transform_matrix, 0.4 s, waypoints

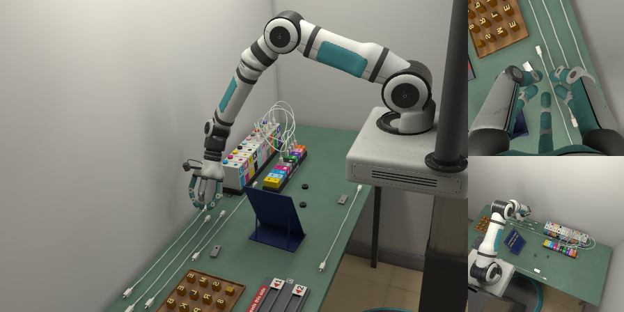R 644 175 943, 4 52 -85, 25 -83 -50, 28, tips 0 -22 147, 20 -7 147, 13 18 147, -13 18 147, -21 -6 147. Base. Camera -82 1171 1775, 45 -76 -48, -88 -46 -10
matrix: 0.969 0.245 0.037 0.644 0.191 -0.833 0.519 0.175 0.158 -0.496 -0.854 0.943; gripper: 0.028; thumb: 0.000 -0.022 0.147; index: 0.020 -0.007 0.147; middle: 0.013 0.018 0.147; ring: -0.013 0.018 0.147; little: -0.021 -0.006 0.147
base: 0.000 0.000 0.000

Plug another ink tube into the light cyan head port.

matrix: 0.977 0.166 -0.131 0.639 0.211 -0.756 0.619 0.249 0.003 -0.633 -0.774 0.853; index: 0.021 -0.007 0.147
